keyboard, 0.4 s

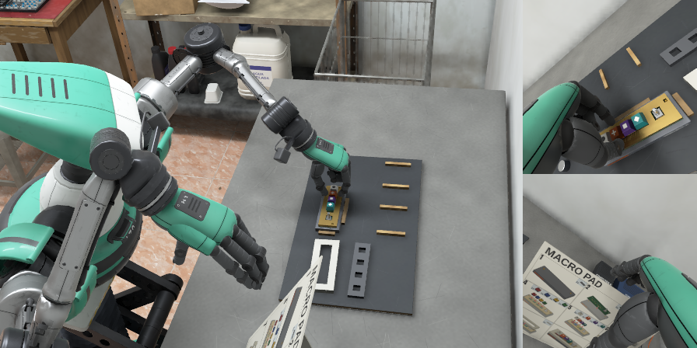R -126 690 630, 0 100 0, 97 0 -24, 96, tips 15 -12 123, 21 106 124, 4 106 125, -13 107 122, -28 104 102. L 58 1028 1128, 1 100 0, -98 1 19, 10, tips 15 -29 125, 15 -65 126, 7 -44 73, -10 -41 63, -21 -39 59. Base. Camera 1077, -6 65 76, 100 10 0

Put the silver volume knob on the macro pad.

L> d1 r16 w2 z3 thumb 0 2 0 index 0 -3 0 middle -1 0 1 ring 0 0 3
